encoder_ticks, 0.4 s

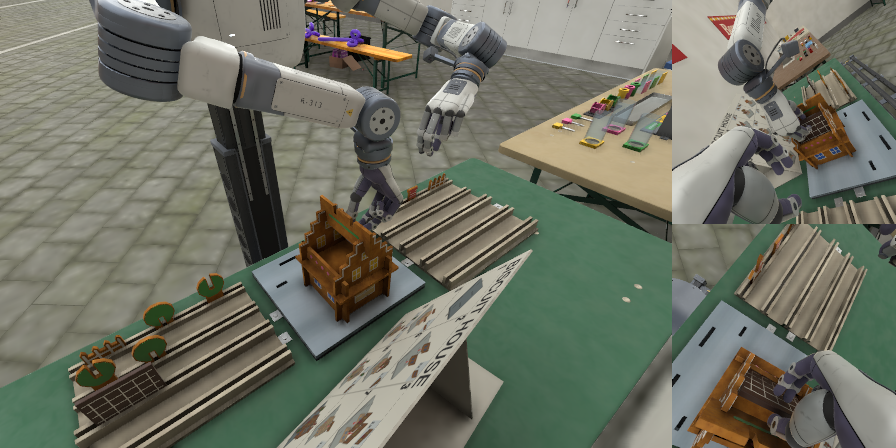R joints 84 11 -111 84 86 -64 -10, 491 -10 182, -3 -55 -84, 9 83 -55, 21, tips 15 29 125, 23 65 126, 6 64 125, -10 40 66, -21 39 59. L joints 33 60 -40 108 100 -58 -48, 478 200 273, 6 -21 -98, -25 94 -22, 31, tips 15 -24 124, 24 -70 125, 6 -70 126, -10 -40 66, -21 -39 59. Torso joints 842. Base. Camera 914 -356 618, -64 44 -63, 59 81 -4
3008,2176,789,3006,3022,1323,1938,21,15,29,125,23,65,126,6,64,125,-10,40,66,-21,39,59,2424,2726,1598,3276,3189,1383,1497,31,15,-24,124,24,-70,125,6,-70,126,-10,-40,66,-21,-39,59,842,0,0,2048

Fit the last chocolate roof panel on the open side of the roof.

3056,2187,805,3039,3058,1295,1943,21,15,29,125,23,66,126,6,64,125,-10,40,66,-21,40,59,2432,2730,1601,3282,3194,1377,1506,31,15,-24,124,24,-71,125,6,-70,126,-10,-40,66,-22,-39,59,834,0,0,2048
